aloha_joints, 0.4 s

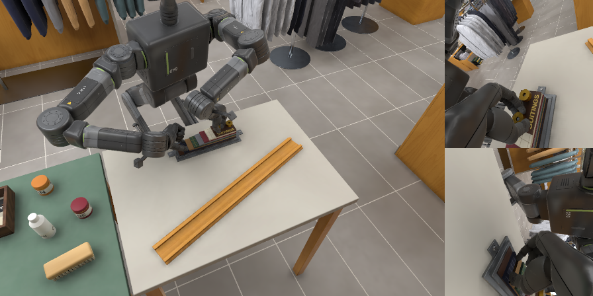R joints 88 66 -84 111 135 -81 -139, 366 -186 33, 16 60 -78, -96 26 0, 12, tips 14 28 124, 15 67 125, 6 43 73, -10 41 65, -21 40 59. L joints 113 -12 -103 71 119 -115 -160, 409 -53 70, 0 1 -100, 48 -88 -1, 12, tips 21 -34 123, 23 -59 124, 5 -65 125, -10 -43 57, -22 -42 52. Torso joints 176. Base. Camera 1026 -527 872, -50 40 -76, 63 78 0
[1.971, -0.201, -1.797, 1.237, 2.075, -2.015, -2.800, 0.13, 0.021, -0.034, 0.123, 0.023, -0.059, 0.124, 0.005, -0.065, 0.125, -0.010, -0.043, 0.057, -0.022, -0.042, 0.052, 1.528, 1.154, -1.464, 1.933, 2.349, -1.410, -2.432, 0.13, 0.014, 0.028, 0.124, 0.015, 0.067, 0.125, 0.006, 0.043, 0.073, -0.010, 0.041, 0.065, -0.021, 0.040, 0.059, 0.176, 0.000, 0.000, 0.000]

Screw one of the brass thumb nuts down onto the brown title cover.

[1.902, -0.147, -1.733, 1.170, 2.185, -1.983, -2.453, 0.18, 0.021, -0.032, 0.123, 0.023, -0.061, 0.124, 0.006, -0.067, 0.125, -0.010, -0.043, 0.058, -0.022, -0.041, 0.053, 1.522, 1.149, -1.471, 1.929, 2.337, -1.404, -2.434, 0.13, 0.015, 0.027, 0.124, 0.015, 0.066, 0.125, 0.006, 0.043, 0.072, -0.010, 0.041, 0.064, -0.021, 0.040, 0.059, 0.176, 0.000, 0.000, 0.000]
